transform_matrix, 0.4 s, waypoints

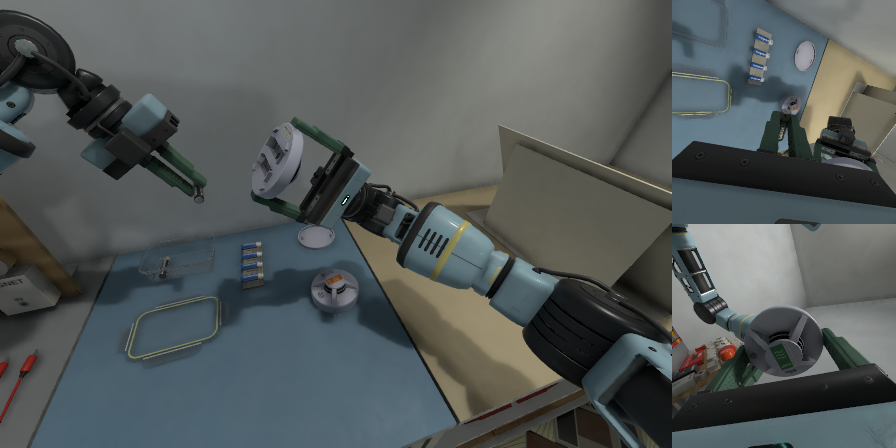R 543 75 318, -32 73 61, 25 -55 79, 99. L 594 230 260, 20 -48 -85, 28 -81 52, 13. Base. Camera 212 0 472, 79 0 -61, 0 -100 0
right matrix: -0.913 0.253 -0.320 0.543 -0.408 -0.552 0.727 0.075 0.007 0.794 0.608 0.318; gripper: 0.099
left matrix: 0.938 0.282 0.200 0.594 0.345 -0.806 -0.482 0.230 0.025 0.521 -0.853 0.260; gripper: 0.013
base: 0.000 0.000 0.000

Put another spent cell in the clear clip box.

right matrix: -0.913 0.254 -0.320 0.543 -0.409 -0.553 0.726 0.075 0.007 0.794 0.608 0.318; gripper: 0.089
left matrix: 0.946 0.304 0.110 0.630 0.323 -0.909 -0.265 0.298 0.020 0.286 -0.958 0.189; gripper: 0.000
